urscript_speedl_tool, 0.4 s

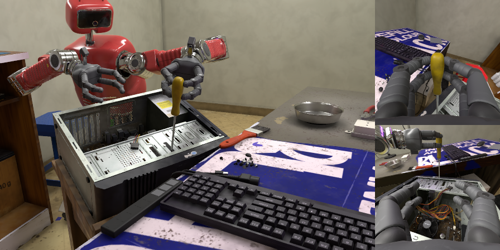R -241 237 1017, 76 31 -57, -63 13 -76, 70, tips 18 -43 146, 18 43 147, -18 43 147, -18 -43 147. L -27 192 825, -21 23 -95, -97 -15 18, 20, tips 18 17 146, 18 -18 145, -18 -16 146, -18 17 146. Camera 1104, -1 33 94, 100 2 0

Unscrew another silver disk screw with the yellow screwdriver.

speedl(in_tool([0.000, 0.000, 0.000, 0.00, 0.00, 0.00]), a=5) # right
rq_move(112) # right
set_thumb([0.000, 0.000, 0.000]) # right
set_index([0.000, 0.000, 0.000]) # right
set_middle([0.000, 0.000, 0.000]) # right
set_ring([0.000, 0.000, 0.000]) # right
speedl(in_tool([-0.001, -0.007, 0.000, -0.40, 0.01, 0.00]), a=5) # left
rq_move(246) # left
set_thumb([0.000, 0.000, 0.000]) # left
set_index([0.000, 0.000, 0.000]) # left
set_middle([0.000, 0.000, 0.000]) # left
set_ring([0.000, 0.000, 0.000]) # left
